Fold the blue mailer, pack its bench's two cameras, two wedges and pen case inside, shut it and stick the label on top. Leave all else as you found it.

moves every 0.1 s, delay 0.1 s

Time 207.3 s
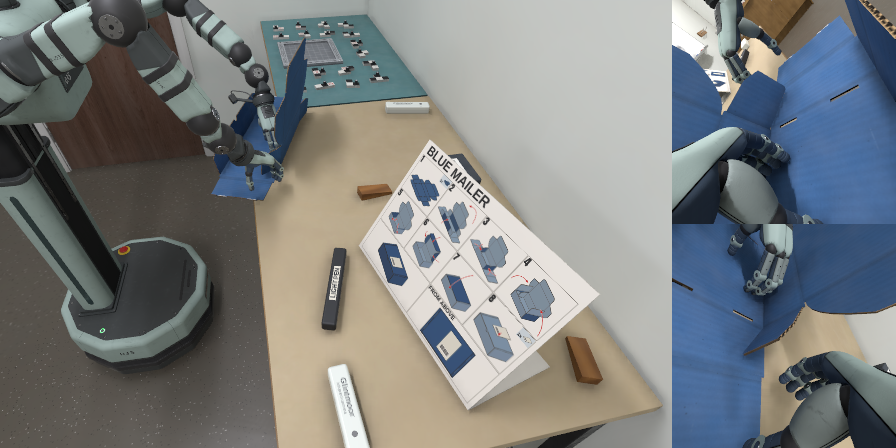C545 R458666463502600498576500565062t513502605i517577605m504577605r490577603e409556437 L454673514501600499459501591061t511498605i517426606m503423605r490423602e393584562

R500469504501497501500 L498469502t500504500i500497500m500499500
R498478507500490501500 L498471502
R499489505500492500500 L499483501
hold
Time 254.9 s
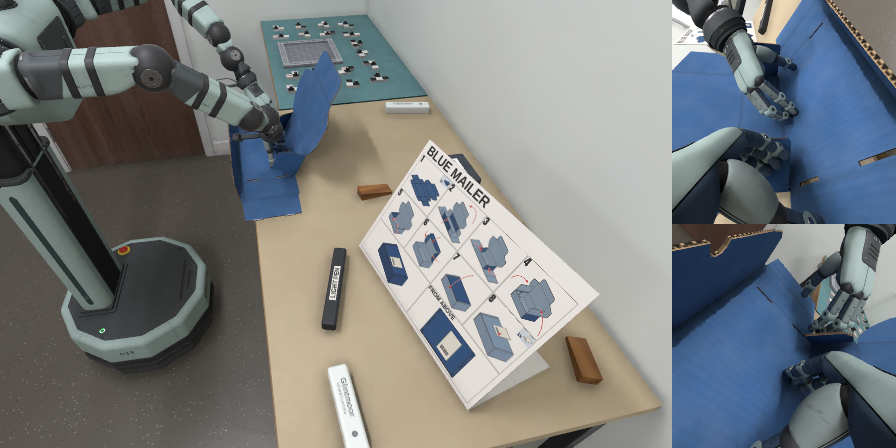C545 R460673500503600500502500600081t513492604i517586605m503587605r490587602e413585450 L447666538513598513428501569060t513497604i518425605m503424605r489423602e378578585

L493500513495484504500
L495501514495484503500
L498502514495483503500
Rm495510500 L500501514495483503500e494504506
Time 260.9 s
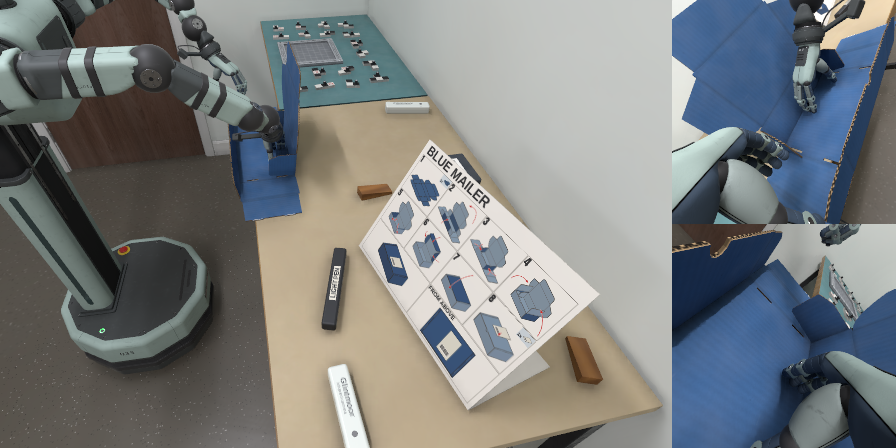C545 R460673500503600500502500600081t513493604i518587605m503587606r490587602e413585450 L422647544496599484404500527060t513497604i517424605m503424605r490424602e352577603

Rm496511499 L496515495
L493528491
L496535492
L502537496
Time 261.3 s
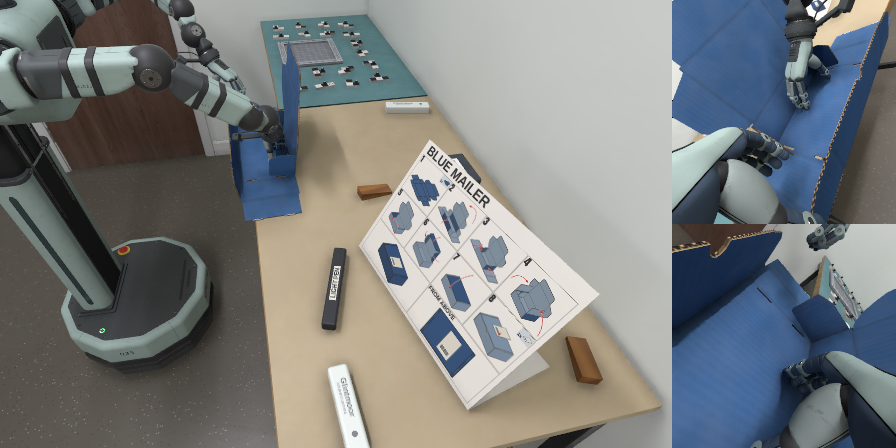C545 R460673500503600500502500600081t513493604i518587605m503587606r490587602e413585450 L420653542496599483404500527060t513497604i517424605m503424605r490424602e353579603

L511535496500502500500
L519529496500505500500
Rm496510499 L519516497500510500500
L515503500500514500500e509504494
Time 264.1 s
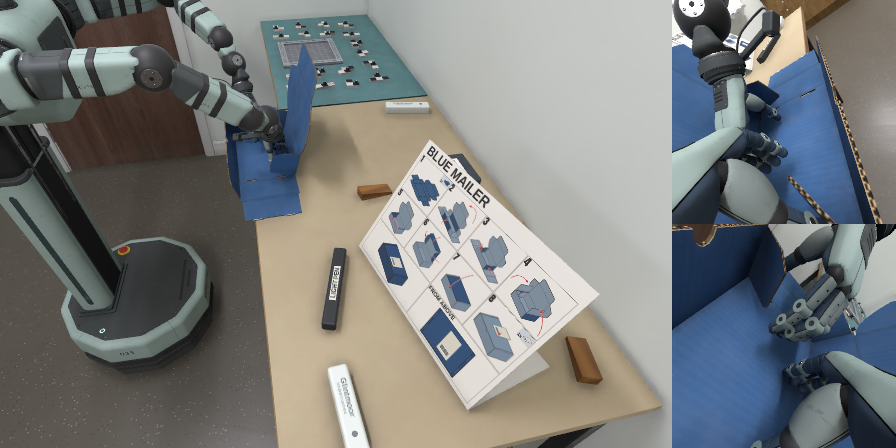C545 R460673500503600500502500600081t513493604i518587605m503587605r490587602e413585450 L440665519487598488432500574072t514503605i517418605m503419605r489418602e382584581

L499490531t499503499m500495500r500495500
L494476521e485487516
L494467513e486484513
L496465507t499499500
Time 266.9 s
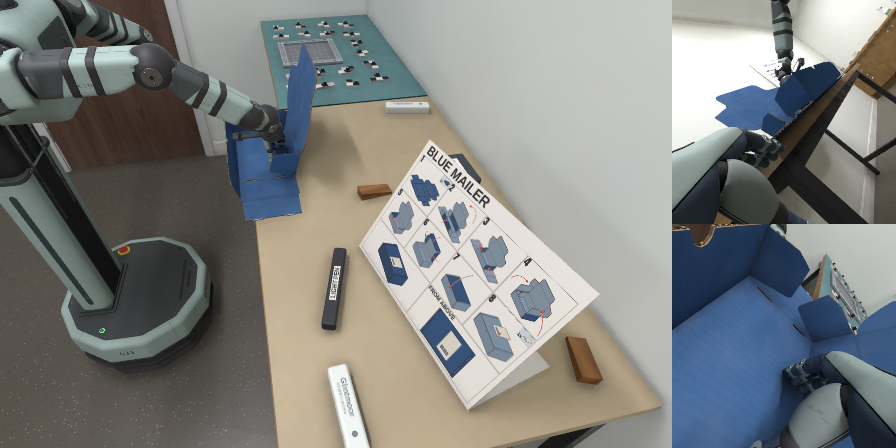C545 R460673500503600499502501600081t513493604i518587605m503587605r490587602e413585450 L410689575548571448452571552081t513510603i517411604m503410605r489410602e342627593

L508467495501504501500
L509465494502506502500
L511465492503507502500e505458515
L513466489503508502500e504462511
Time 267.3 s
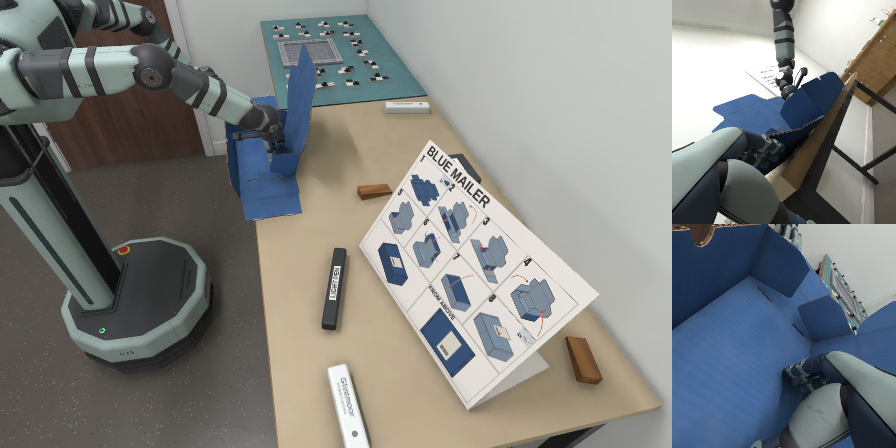C545 R460673500503600499502501600081t513493604i518587605m503587605r490587602e413585450 L414677571544572446455569556081t513510603i517411604m503411605r489410602e346611601

L514468485503508503500
L516470483504507504500
L517472481505507504500
L518474478506508503500m500498499
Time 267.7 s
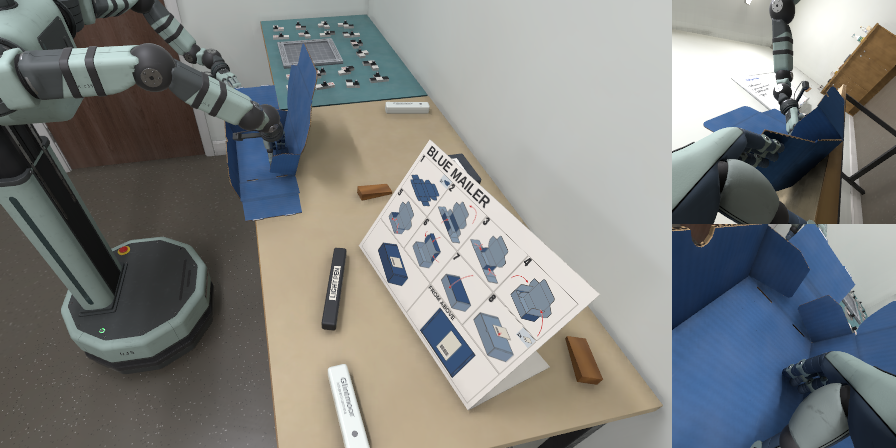C545 R460673500503600499502501600081t513493604i518587605m503587605r490587602e413585450 L419663565534576446459564565081t513510603i517411604m503411606r489410602e349594604

Rm496510501 L520477476506508503500
L522480475506509503500m500499500
L522482473508509504500i501498499
L523485472510508504500t500497501i501500500m500502500r500501500
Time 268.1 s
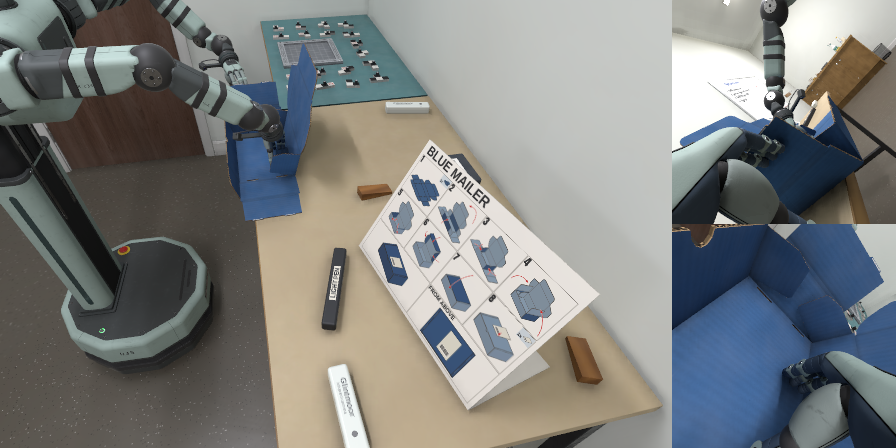C545 R460673500503600499502501600081t513493604i518587605m503587606r490587602e413584450 L427653555524583449465556575081t513510603i517412605m503410605r489410602e357583601

L520493476504507502500i500502500m500505500r500504500
Rm496510499 L516501481496506499500
L513507484492506498500
L512509486491506497500
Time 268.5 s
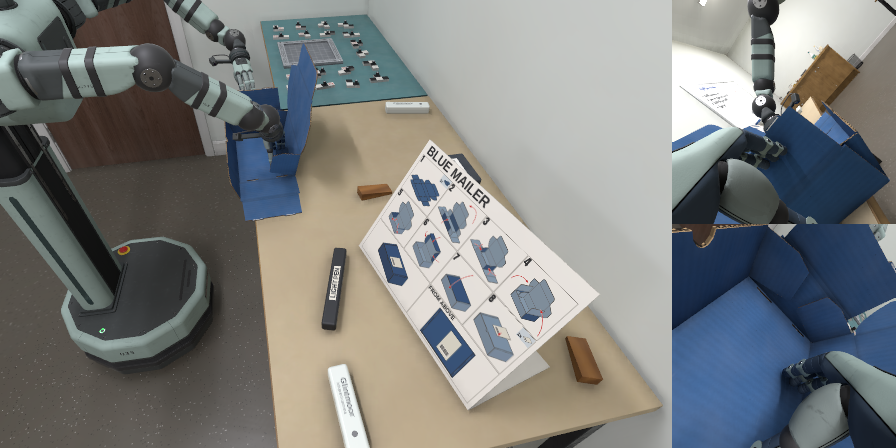C545 R460673500503600500502500600081t513493604i518587605m503587606r490587602e413584450 L435649544516586451473551581080t513508604i518417606m503413605r489413602e368581595

L512511486491506497500
L512512486492506498500t500497500i500495498m500501500
L509510488495505499500t500494501i500499499m499505501r500504500
L506507490498503500500t500493500i500500499m499506500
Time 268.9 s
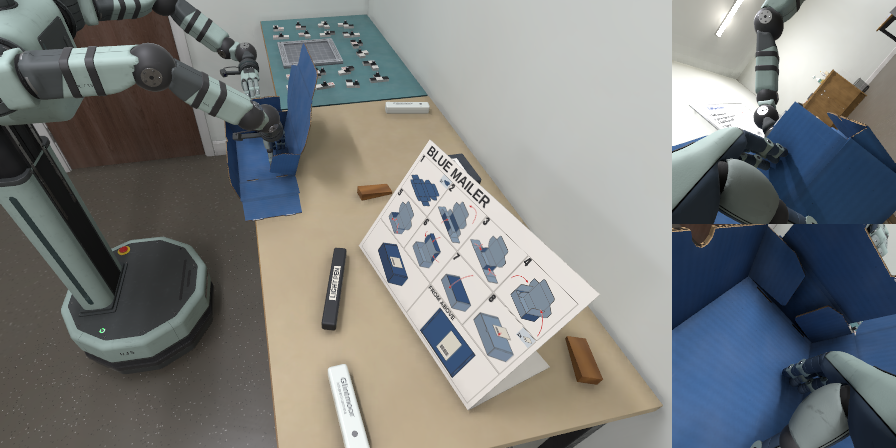C545 R460673500503600499502501600081t513493604i518587605m503587605r490587602e413584450 L440653538514578439483563576077t513507604i517418606m504416605r489414602e373596589

L505505491500502500500t500495500i500500499r500504500
L505505492501502501500i500498499r500504500
L505505492501503501500i500497498
L505505492501503500500i500494498
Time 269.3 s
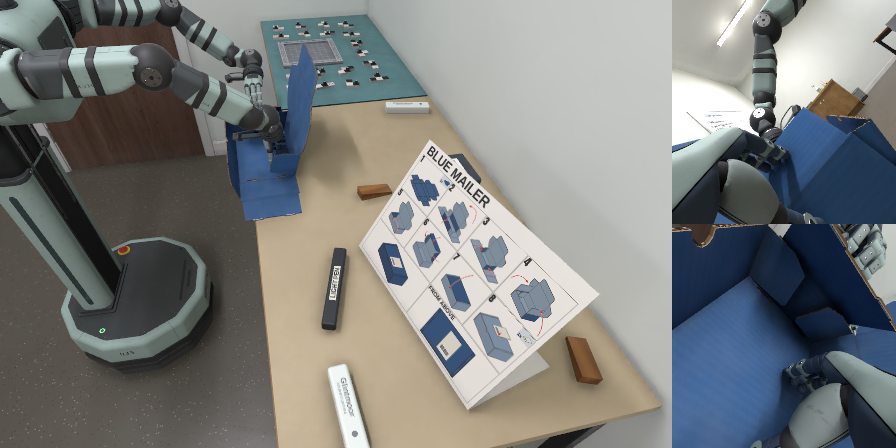C545 R460673500503600499502501600081t513493604i518587605m503587605r490587602e413584450 L441655534512577437487564575066t513500604i517421607m504421605r490419602e376600585

L504503494501502500500t500495501m500501501r500501500
Rm496509499 Lt500489501i500498500m500503501
Lt500483500i500503500m500504500
hold
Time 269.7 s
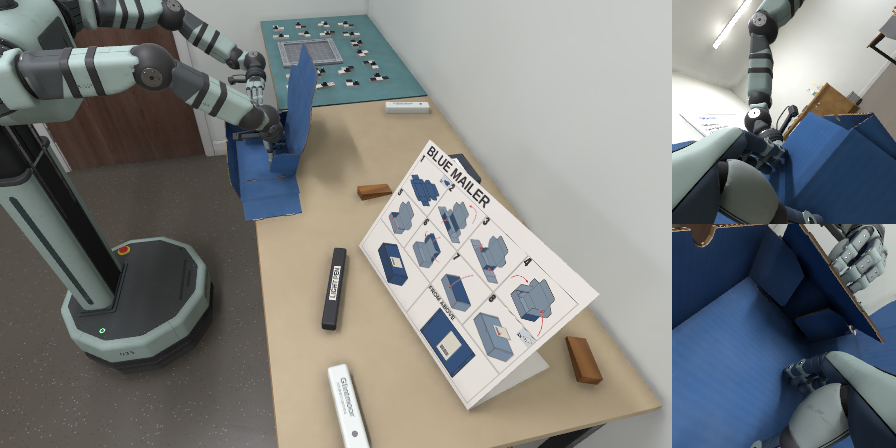C545 R460673500503600499502501600081t513493604i518587605m503587605r490587602e413584450 L443656531510577437489564576062t513496605i517419607m503423605r490421602e378602583

R498510499 Lt500509499i501499498m500498500
R498494498496501502500m496508500 Li501499498m500497500
R497474497497501502500 Lt500515500m500497501
R498455498500501500500t499500500m501498500 Lt500507500m500498501
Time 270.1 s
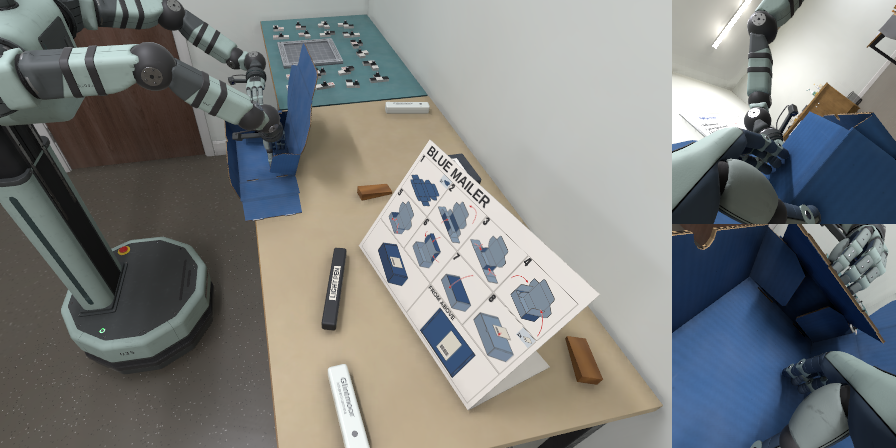C545 R460672500501600498502502600081t513493604i518587605m501593605r490587602e413583450 L443656531510577437489564576060t513494605i518421606m504422605r490421602e378602583

R497448496501501500500m503493501 Lt500502500m500501501
R495458493501505501500m503493501
R496475491501510501500m502495500 Lm500503500
R497488490500514501500 Lm500503500
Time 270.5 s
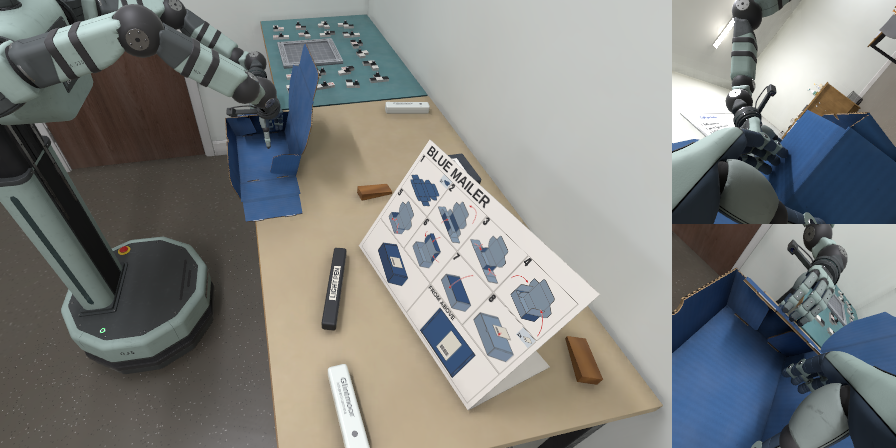C545 R459653499501600499506501600081t512492604i518587605m502589605r490587602e410564449 L443656532510577437489564576067t513500605i518421605m503419606r490421602e378601583

R497495491500517501500 Lm500504500
R496499491499518500500
R496500490499518500500
R497500490500518500500 Lm499505500
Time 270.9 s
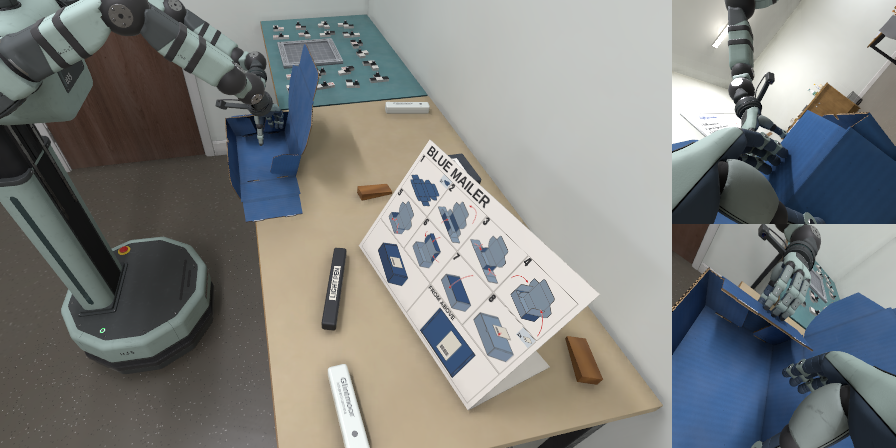C545 R458650495499600499533501595081t512492604i518587605m503586605r490587602e406554450 L443656531510577437489564576067t513500605i518421605m504419605r490421602e378601583

R497501490500518500500
R496501490499518500500 Lm500505500
R496501490499519501500 Lm500505500
R496501490499519501500
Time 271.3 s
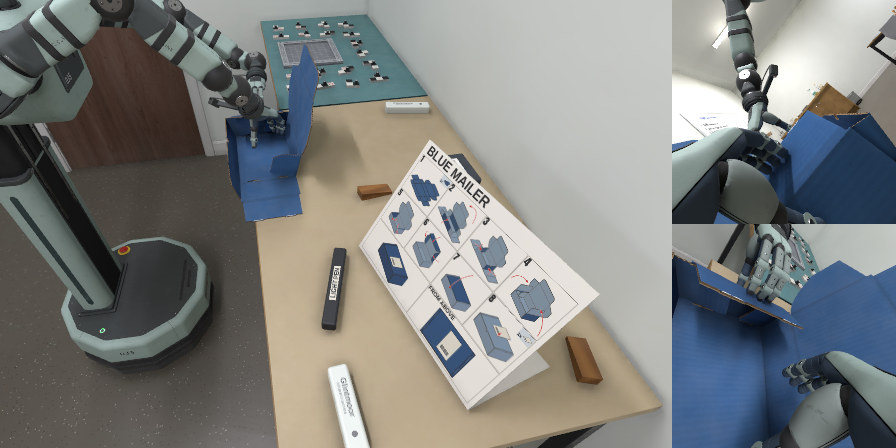C545 R456651491498600499557502582081t512492604i518587605m503586605r490587602e403548451 L443656531510577437489564576066t513500605i518421605m503420605r490421602e378601583

R496502490499518500500 Lm500505500
R496501490500518500500
R496501490500518500500e497496502
R496501490499518500500
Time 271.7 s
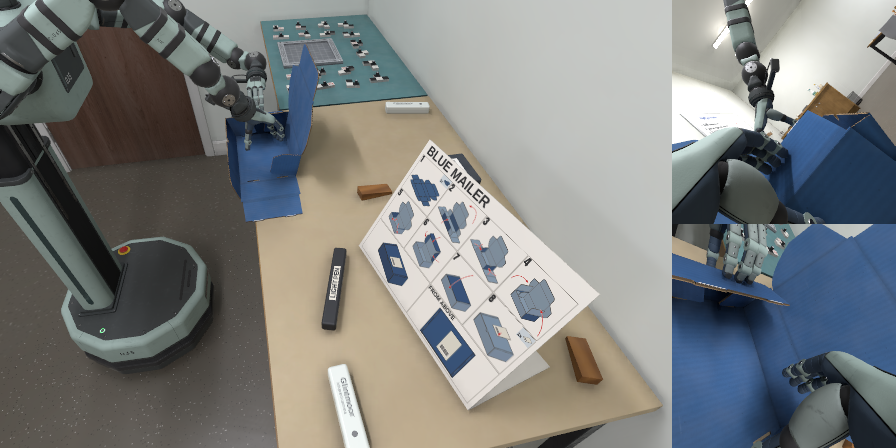C545 R455652487496600499576504565081t512492604i518587605m503586605r490587602e401546452 L443656531510577437489564576066t513500605i518421605m503422605r490421602e378601583

R496501490499518500500
R496501490499518500500
R496501490499519500500e498499503
R496501490499519501500e502501497
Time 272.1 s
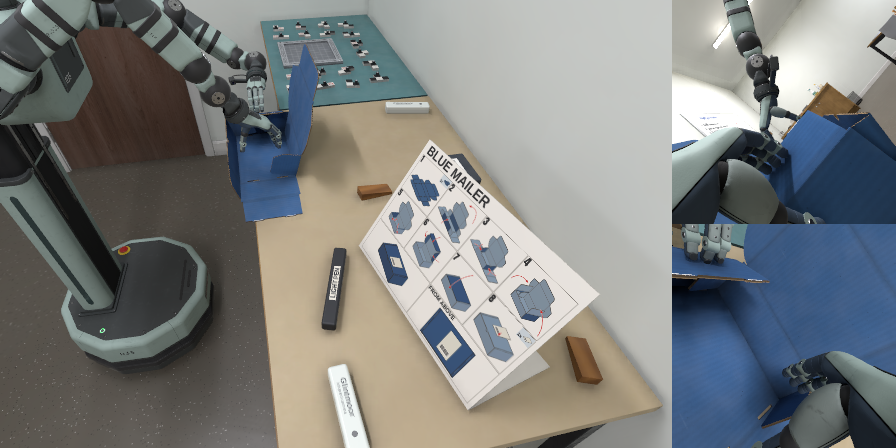C545 R453652483495600499591505542081t512492604i518587605m503586605r490587602e399544455 L443656531510577437489564576065t513500605i518421605m503422605r490421602e378601583

R496501490500518501500
R496501490500518500500
R496501491499518500500 Lm500503501
R497501493499512500500
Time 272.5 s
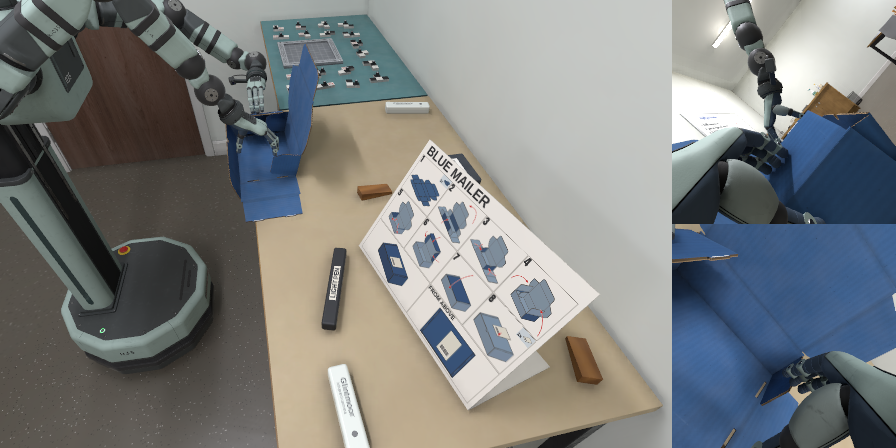C545 R452653479494600500599506515081t512492604i518587605m503586605r490587602e398543455 L443656531510577437489564576065t513500605i518421605m503423605r490421602e378601583

hold
hold
hold
hold
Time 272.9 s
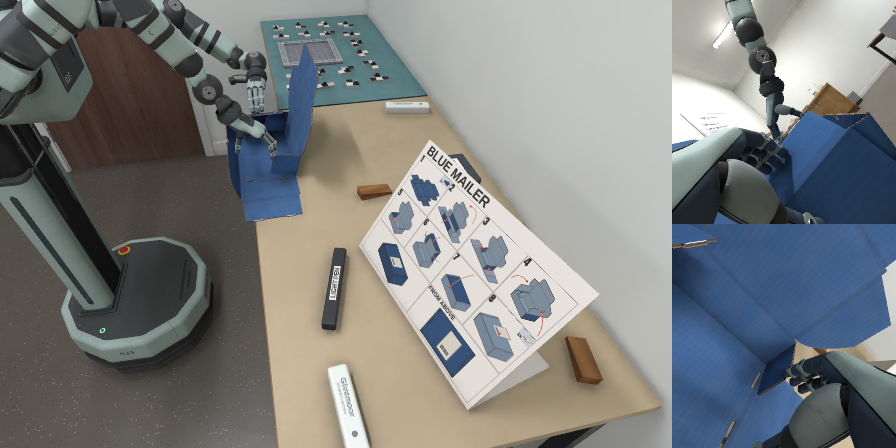C545 R451653478494600500600506504081t512492604i518587605m503586605r490587602e398544456 L443656532510577437489564576065t513500605i518421605m503422606r490421602e378601583

R499499499
R498499499 Lm501502500
R498499499
hold
hold
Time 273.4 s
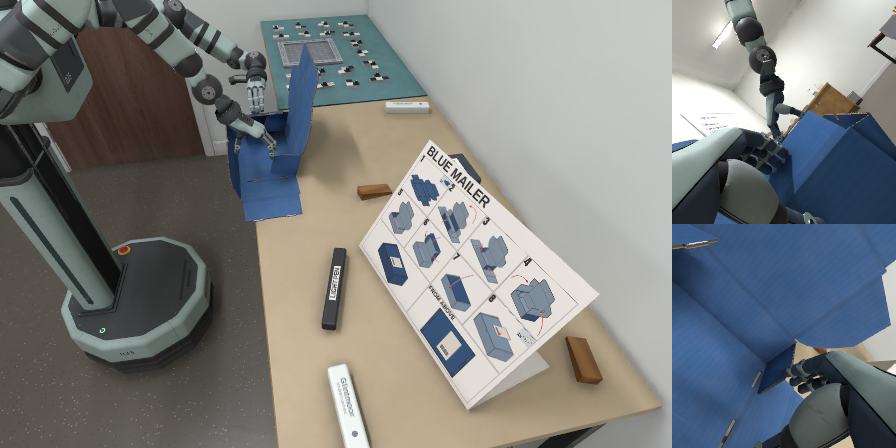C545 R451653478494600500600506504081t512492604i518587605m503586605r490587602e397543457 L443656532510577437489564576065t513500605i518421605m504422606r490421602e378601583

Rt500499500
Rt501495498i500506497m500503499r500502499 Lm500502500
Rt499487494i500514492m500511495r499507497
Rt500481489i500518489m500515492r500512494
Rt499482488i500515490m500520488r500519489 Lm500501500
Rt500489491i500512491
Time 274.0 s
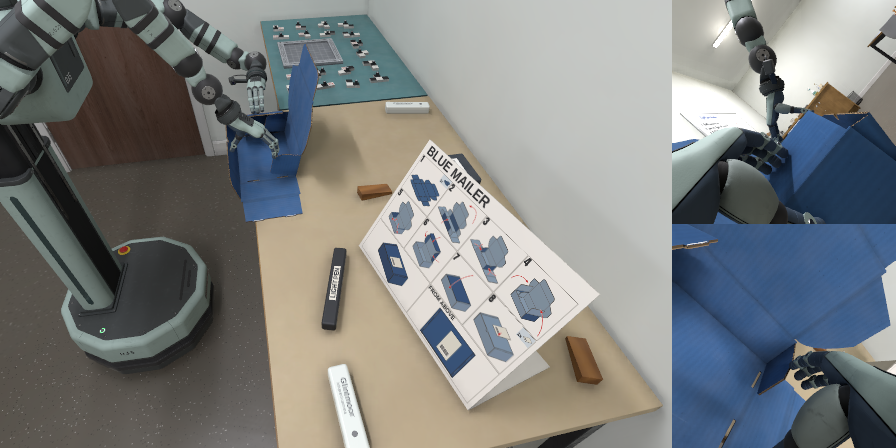C545 R451653478494600500600506505081t512474595i518604595m503601597r490599597e397543456 L443656532510577437489564576065t513500605i518421605m504422605r490421602e378601583

Rt501495495m500509493
Rt501498497r500506495
Lm500501500
R499499499503500501500m500501500
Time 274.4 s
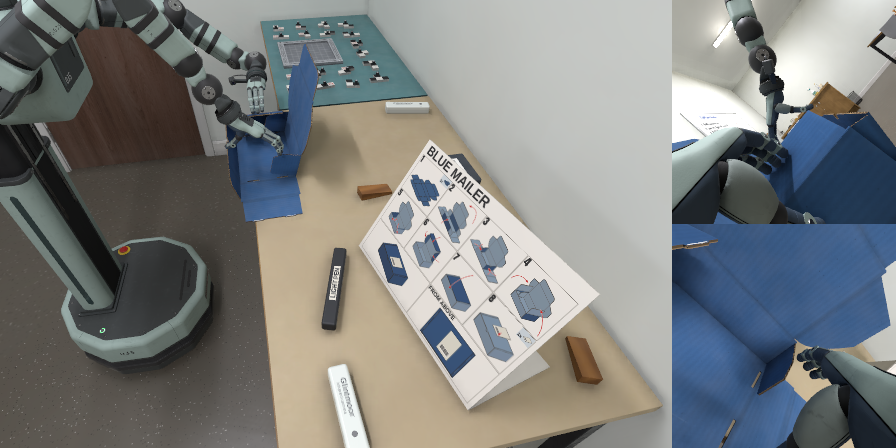C545 R451653478494600500600506505081t513469589i518610590m503610591r490610589e397543457 L443656532510577437489564576066t513500605i518421605m503422605r490421602e378601583

R500499498510500501500
R501499497516500501500 L499500498
R501500498518500501500 Lm500502500
R501500499519500501500
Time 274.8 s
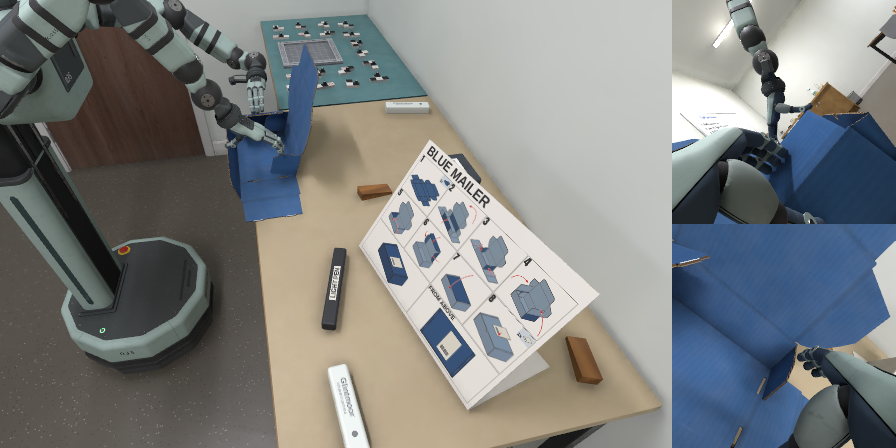C545 R451652478492598516600507506081t513469589i518610590m503611591r490611588e400543449 L443656532510577437489564576066t513500605i518421605m503421605r490421602e378601583

R501499499519500501500
R501499499519499501500
R501500499518499501500
R501499499518500501500
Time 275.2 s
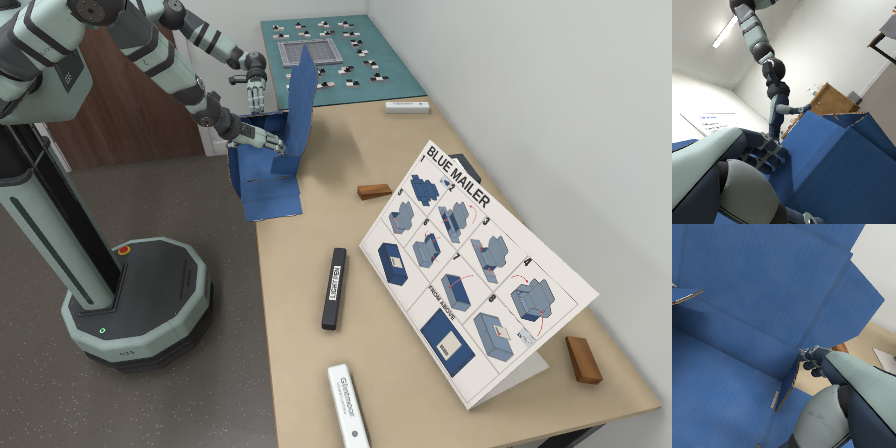C545 R452652479491590543599506508081t513469589i518610590m503611591r490611588e405546433 L443656532510577437489564576066t513500605i518421605m503422605r490421602e378601583

R501499500519500501500
R501502499516499502500
R501508497508496505500
R499511496502495507500
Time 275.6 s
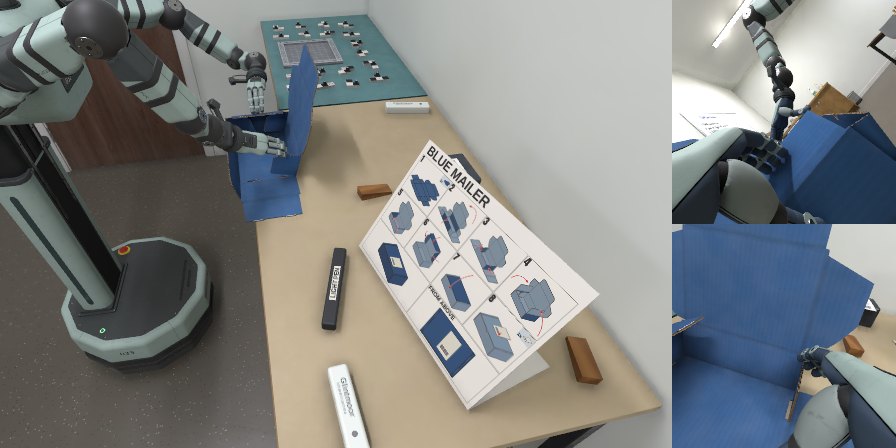C545 R453652479488577563599507511081t513469589i518610590m503611591r490611588e409555419 L443656531510577437489564576066t513500605i518421605m503422605r490421602e378601583

R496509496500496505500
R493506497500497503500
R492504497500498502500
R492504497500498502500i499499500 Lm500502501
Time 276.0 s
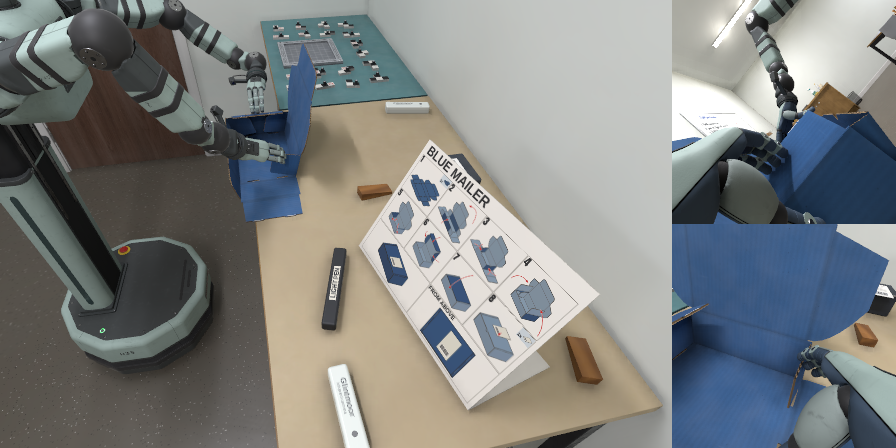C545 R452656478479575562598514516081t513469589i519611589m503611591r490611588e410558418 L443656531510577437489564576066t513500605i518421605m503422605r490421602e378601583

R492505497500498503500i498498501m500499500
R492506497
R492506496500499503500i497497502
R493506497 Lm500498500
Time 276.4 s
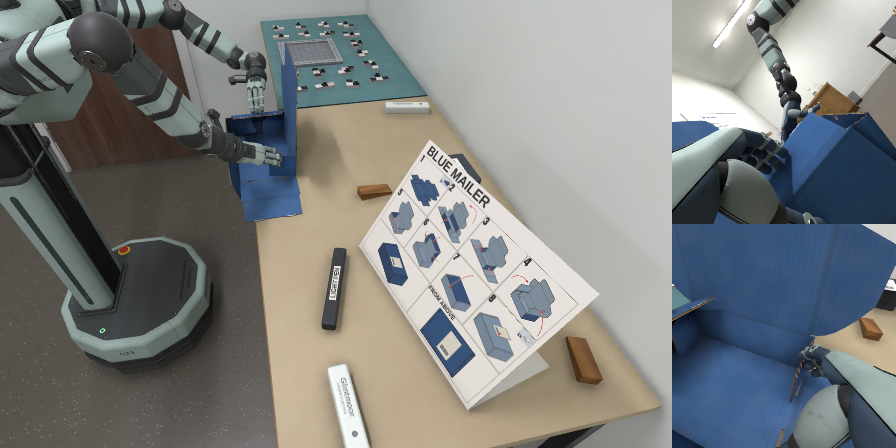C545 R449658477476575562597516519081t513469589i520611589m503611590r490611588e410559417 L443656532510577437489564576064t513500605i518421605m503424605r490421602e378601583

R495506499500502498500i496497502m501499501
R497506502500505494500 Lm500497500
R497507503500506493500i495498501m502499501
R497507504500506493500
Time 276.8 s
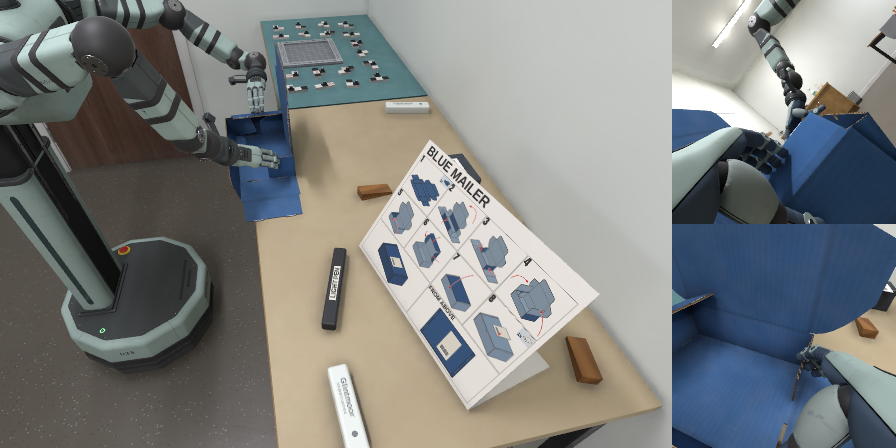C545 R447660477485576563599509513081t513469589i520610590m502611591r490611588e411561417 L443656532510577437489564576065t513500605i518421605m503422605r490421602e378602583

R498507504500507494500i494499501
R499506505500508495500m503499501 Lm500499501
R499505506500510497500
R500504508500512499500i494499500
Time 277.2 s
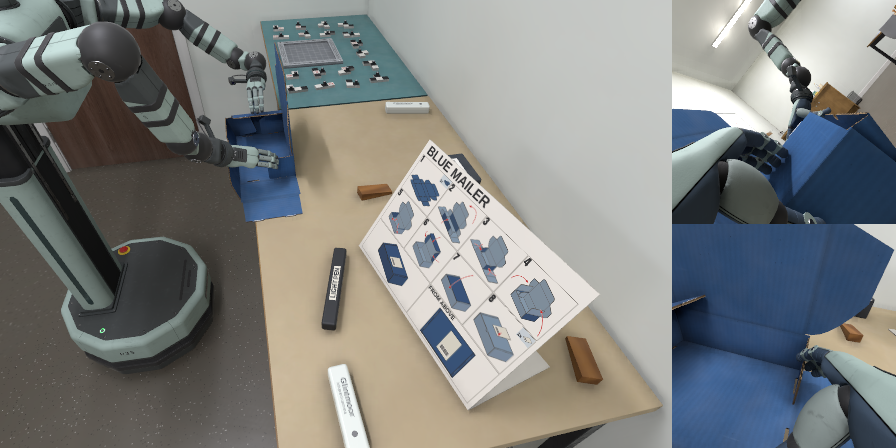C545 R447661479497577564600501503081t516468588i519610591m502611591r490611588e411563418 L443656531510577437489564576066t513500605i518421605m503421605r490421602e378602583

R501504509500513500500m504499501 Lm500499500
R502505509499514500500i493499499
R502505508499514499500t495501501
R502505507500511499500t494501502m504498501
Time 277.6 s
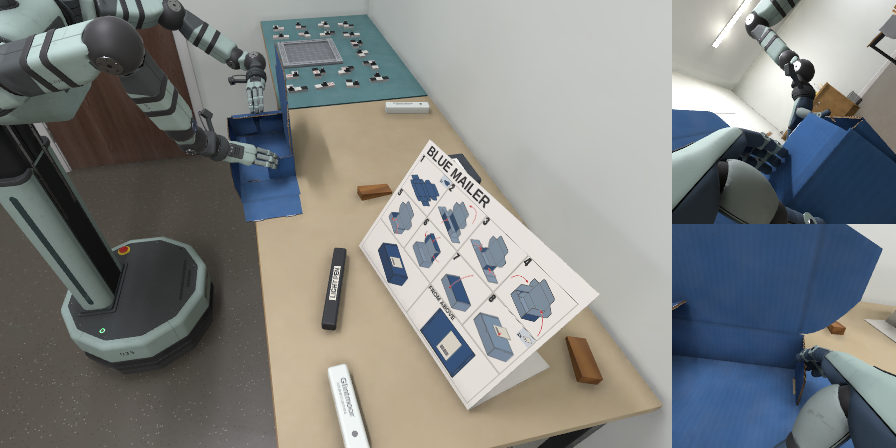C545 R448661482509577564599502484081t517468588i519609591m502611591r490611588e412563423 L443656531510577437489564576066t513500605i518421605m503421606r490421602e378602583

R501505505500506499500t493501502i493501499m505498501 Lm501501500
Rt492501502
Rt491502501i493502498
Rt491502501 Lm500501500
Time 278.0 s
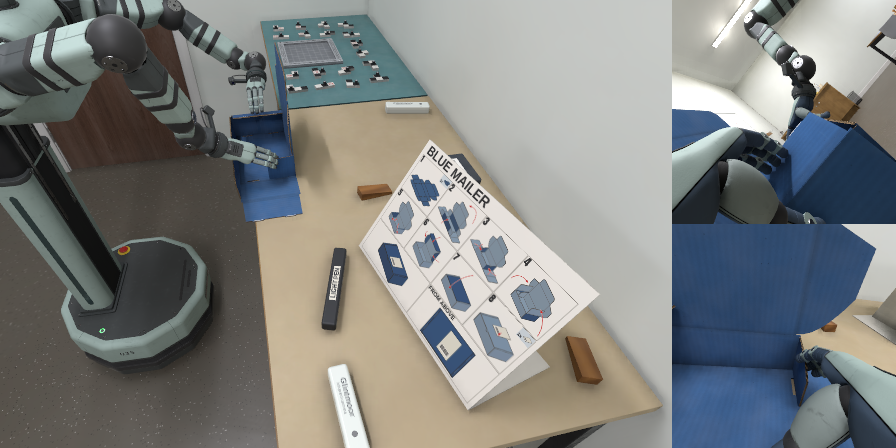C545 R448661483513576564597502477081t516468589i518608591m502611591r490611588e412563425 L443656531510577437489564576066t513500605i518421605m504421605r490421602e378602583

Rt490502500i493503497m506498501
hold
Rm506497501 Lm500502500
Ri492503497 Li500501500
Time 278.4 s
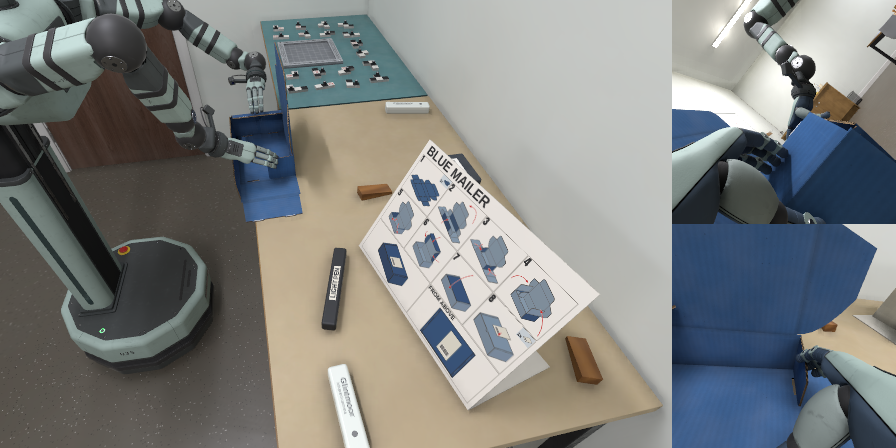C545 R448661484513576564597503477081t514469589i518609591m502612590r490611588e412563425 L443656531510577437489564576066t513500605i518421605m503420605r490421602e378602583

Rt491502501m507497502 L501501498505500501500t500498500i500503500m500501500r500502500
Ri492504496m507496502 L501503497510500502500t500493501i499505501m500502500
L501504496512500502500t500488500i499507501m500504500r500501500
Rt491502501 L501504496512500502500t500501499i500502500m500501500
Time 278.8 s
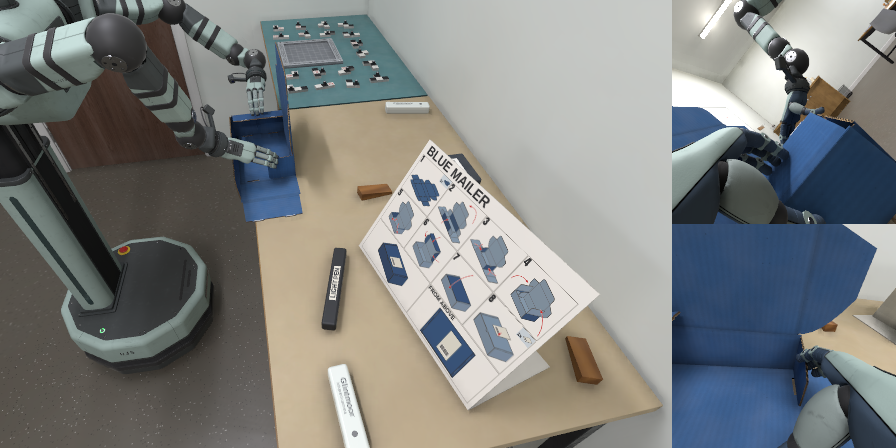C545 R448660484513576563597503477081t514469589i518609591m502612590r490611588e412563425 L443657531508583444488556582061t513496605i518424605m504420605r490422602e379597582

Rm507495503 L501504497512500502500t500501499i500502500m500504500r500504500
Rt490502501 L500505498513500502500t500502500i500499500m500501500
Ri491504495m508495503 L500505498513500502500t500491500i500504500m500503500r500504500
L501505498512500502500t501483499i500509500m500505500r500504500
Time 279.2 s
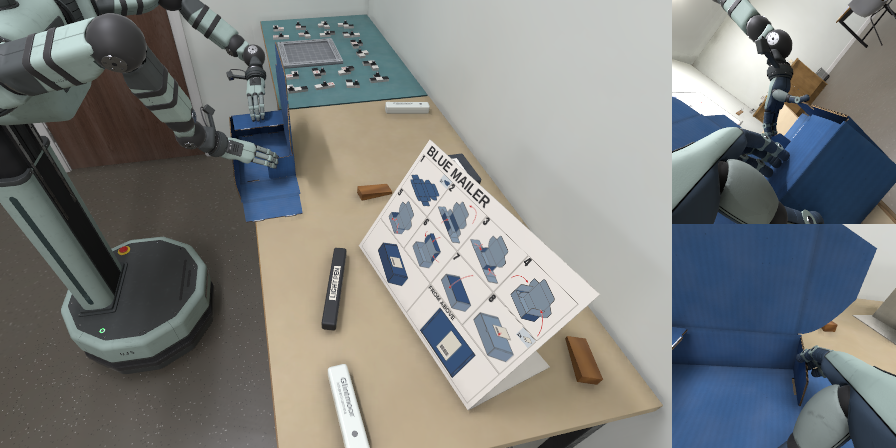C545 R448660484513576563597503477081t513469589i518609591m502612590r490611588e412563425 L443659530506592461487540591058t513494605i517425605m504423605r490426602e383587580

R501507500i491505495m508494503 L501505498511500502500t501474495i500515499m500509499
Rt491501500i491505495 L500505500510500501500t502473493i500518498m500511499r500504500
L500504500509500501500t501486497i500512499m500506500r500503500
Rm508493504 L500504499509500502500t500492499i500511499m500506500r500505500
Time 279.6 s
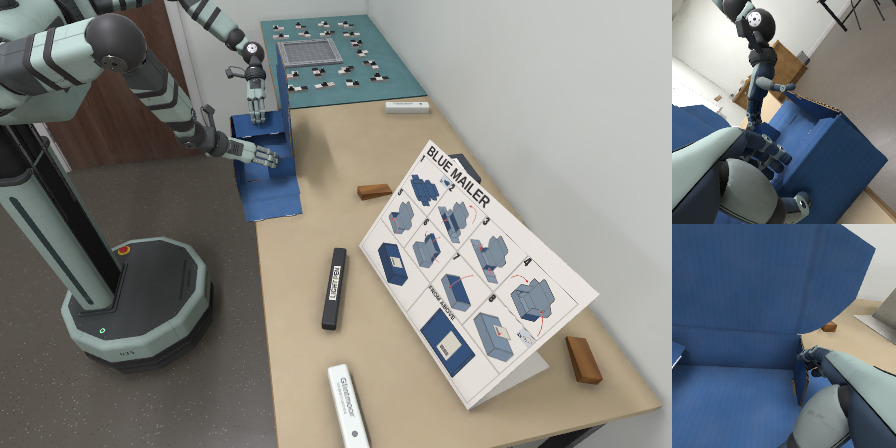C545 R448660484513576563597503477081t512469589i518609590m502612590r490611588e412563426 L443661531504597477485523596030t513476603i518434605m504433604r490430602e386577575

Ri490505494m509493504 L500504497509500502500t500503501i500504500m500501500r500508500
L500505498509500501500t499505501i500502500
Ri490506494 L500505499506500501500t500506501m500498501
Rm509492504 Li499500500
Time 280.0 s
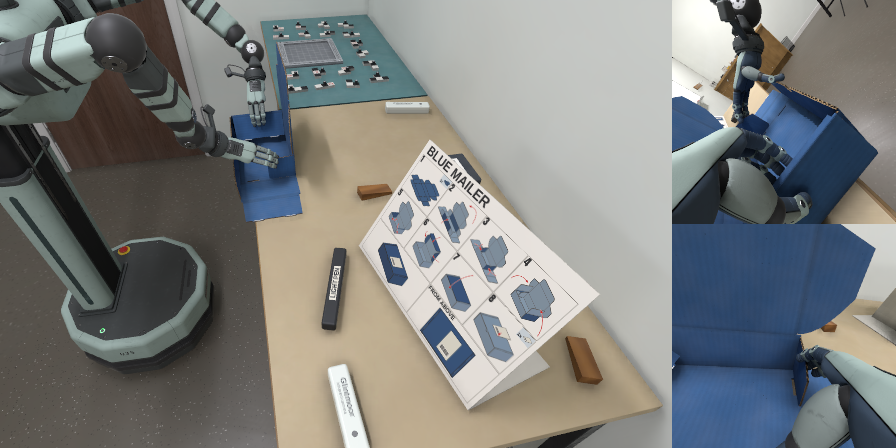C545 R449660483513576563597503477081t513469589i518609590m502612590r490611588e412563426 L443663531502599489485511598033t513480604i518435605m504434605r490438602e388573570

Ri490506494 Lt500506501m500501501r500497500
Lt500507500i500497500m500499500r500494500
Ri489506493 Lr500493500
Rm510491505 L500501500t500504500m500499500r500496500
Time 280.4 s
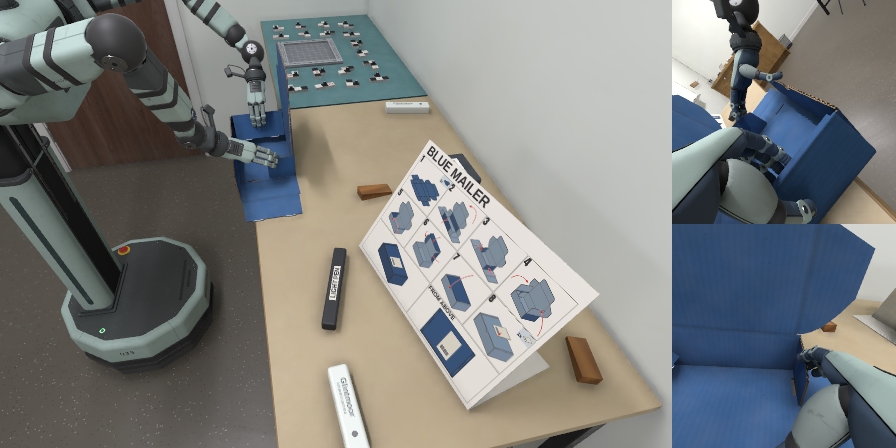C545 R449660484513576563597503477081t513469589i518609590m502612590r490611588e412563426 L443663531502599489485511598042t513487604i518432605m504432605r490433602e388573570

Ri489507493 Li500499501r500499500
Rm510490505 Lr500501500
Rt491502499i489507492 Lm500501500
L500502499501500500500t500496500i500499500m499500500r500503500
Ri488507492 L500503499505500501500i500501500m500501500r500504500
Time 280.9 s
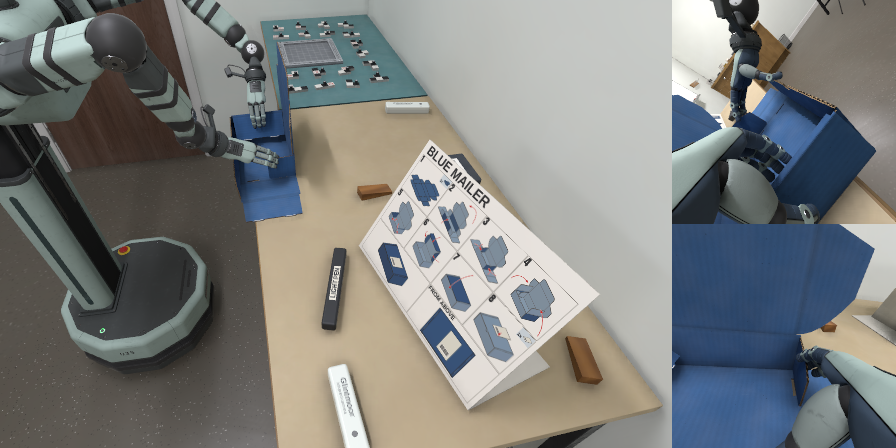C545 R449660484513576563597503477081t513469589i519609591m503612590r490611588e412563426 L443663531502599489485511598045t513489604i518431606m504432605r490432602e388573570

Rt492502501i488508492m510489505 L500504500508500502500t500492499i500503499m500502499e503495492
Ri488508491 L500505500509500502500i500504499m500503499r500503500
Rt494502501m511489505 L500506500508500501500t500495500i500505500m500504500r500501500
L500506500508500501500t500496500i500504500m500504500r500501500
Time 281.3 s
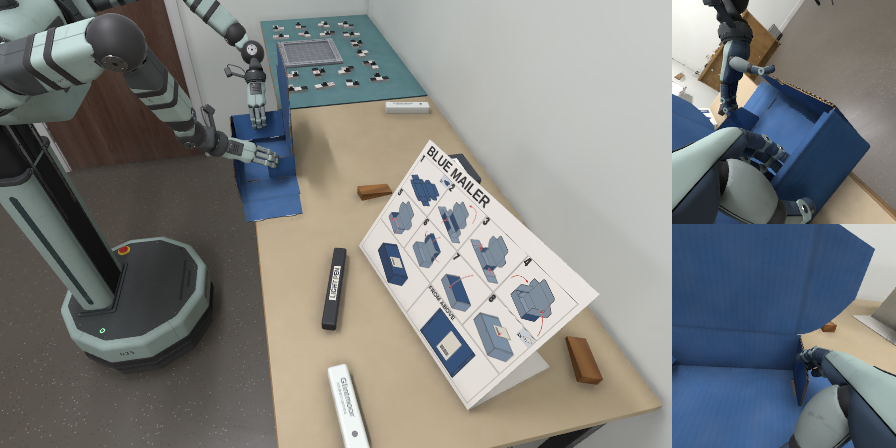C545 R449660484513576563597502477081t513469588i519609591m502612590r490611588e412563426 L443664531500600499485501599037t513482604i518432605m503433605r490435602e389570567

Ri487508490m511488505 L499505501508500501500i500504500r500502500
L499504502505500501500t500496499i500505499m500504500
Ri487509490 L499503503503500501500
L499503503502500501500i500504500m500503500r500502500
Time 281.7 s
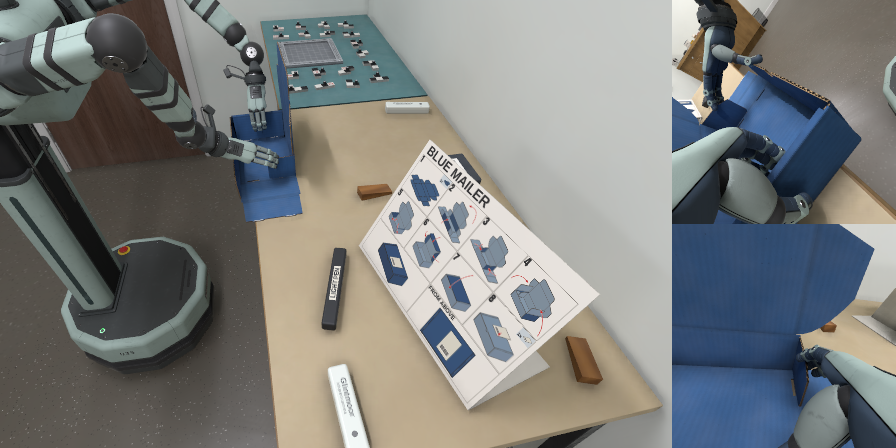C545 R449660483513576563597502477081t514468588i519609590m503612590r490611588e412563426 L443666532499600509485491598030t513478604i518435605m503436605r490437602e391568563

Rt492502502i486509490m511487506 L500503504500500500500t500498500
Ri486509490 L502503505495501499500i500503500m500502500
L504503507492502499500r500502499
Rt490502501 L505503508491501499500
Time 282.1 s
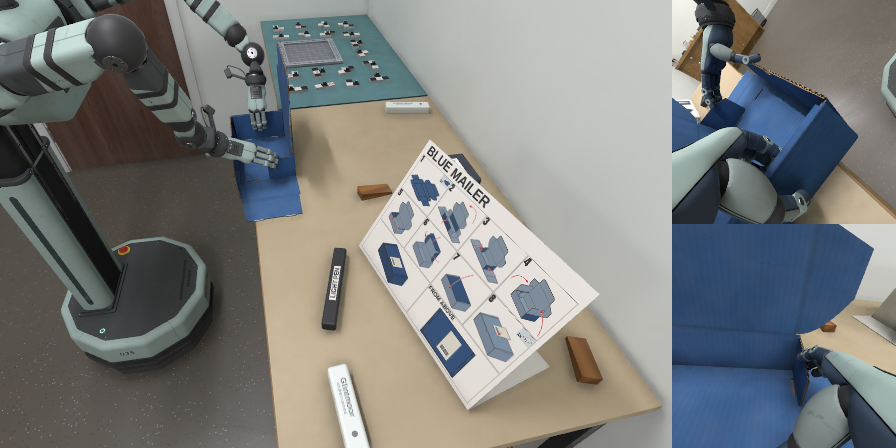C545 R449661483513576563597502477081t514469589i519609590m503612590r490611588e412563426 L443667533499600508486492599026t513476603i518436605m503437605r490439602e391570564

Ri486509489m512486506 L505503508490501499500m500503500
Ri485509489 L505503508490501499500t500498500i500505500r500501500
Rt489502501m512485507 L505503508493500499500t500497499i499506499m500504499
Rt489502500m512485506 Lt500496499i499507499m500505499
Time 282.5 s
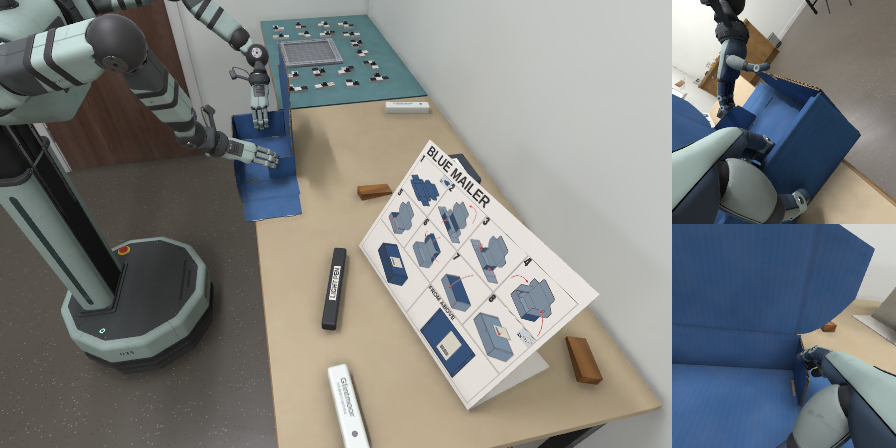C545 R449661484513576563597502477081t515469589i519609590m503612590r490611588e412563426 L445667534500600493489507599027t513475603i518435605m503436605r490438602e389578569

Rt488502500i485509488 L501501505499499499500t500496499i499508499
Rm512484506 Lt500496499m500506499
Ri484510488 Lt500496499i500509499
Rt488502500m512484507 Lt500496499
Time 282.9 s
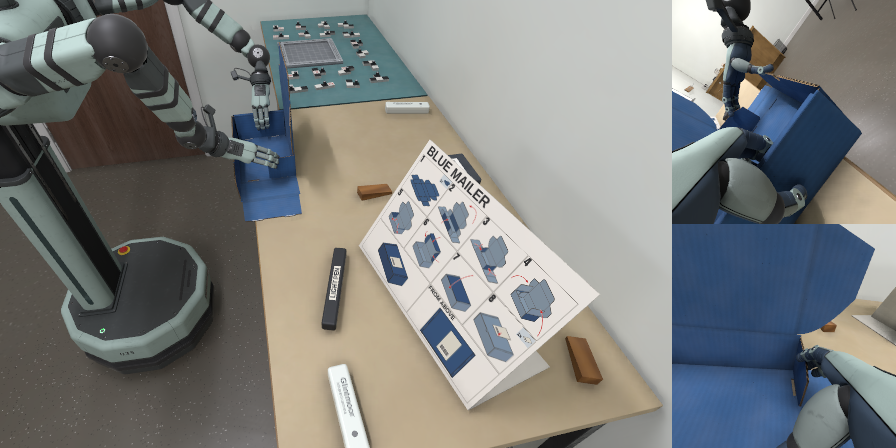C545 R449660484513576563597502476081t514469589i519609590m503612590r490611588e412563426 L445667534501599489490511599022t513470602i518435605m503436605r490438602e389580570

Lt501496499i499510499r500503499
Rt487502500i484510487m512483507 Li499511498m500507498
L502502504502499500500t500498499i499510498m500506498
L502505502504499501500t500505501i500507499m500504499r500501500
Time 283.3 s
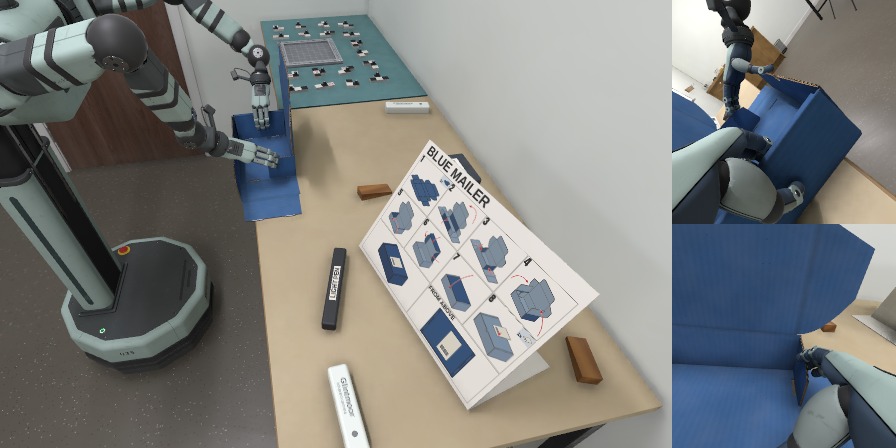C545 R449660484514576563597502476081t514469589i519609591m503612590r490611588e412563426 L445667534501599489490511599019t514468602i518436605m503437605r490438602e389580570

Ri483510487m513482507 L502507501506499501500t499513503i500503500m500501500r500499500
L502508500508499501500t499515502i500501500r500498501
Ri483510486 L501508500507499501500t500495499i499506499m500503499r500501500
Rt487502500m513481507 L500506501505500500500t502476492i499515497m500508498r500503500
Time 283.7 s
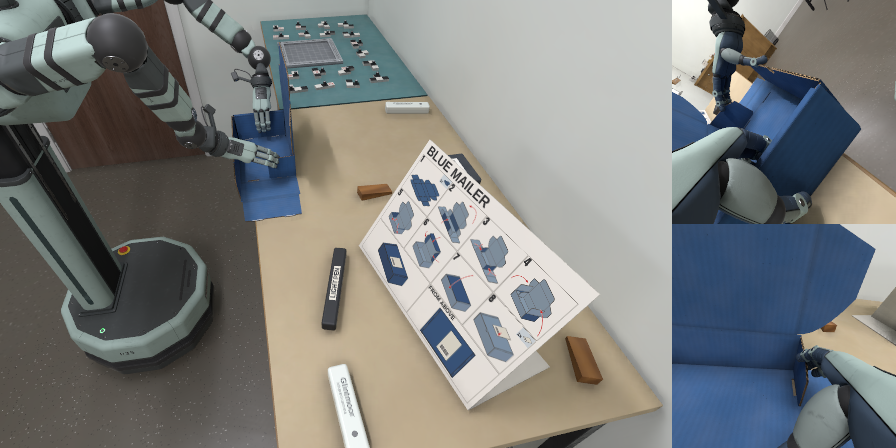C545 R449660484513576563597503476081t513469589i519609591m503612590r490611588e412563426 L446669534500600498489502599031t513480604i518435605m503436605r490437602e391578567

L499504502503500500500t504463484i499523494m500512497r500506499
Ri482511486 L499505503t504472486
Rm513481507 L499506502503499501500m500512497r500506499
Rm513480507 Lt503474486
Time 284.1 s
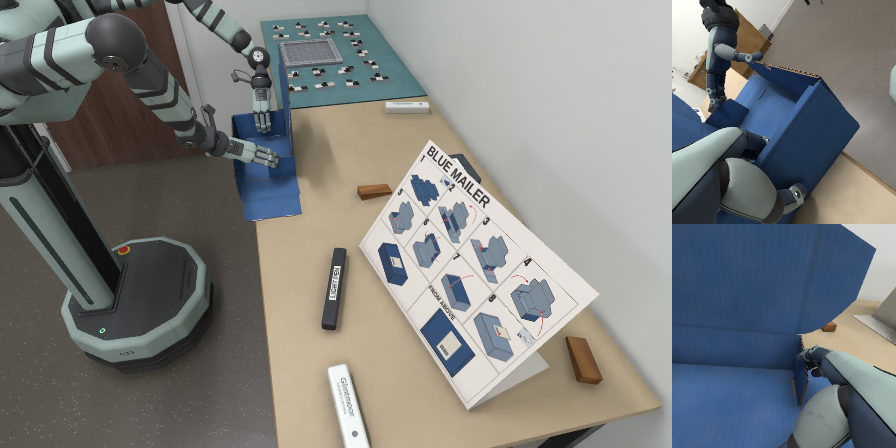C545 R449660484513576563597503477081t513469589i519609590m503612590r490611588e412563426 L446670534501600501489499599018t513469602i517438605m503438604r490440602e391577565

Rt488502499i482511485 L500507502503500501500
L500508501503500501500m501508498r500504499
L500508501503499501500
Rt490502500m514479507 L499509501503499501500
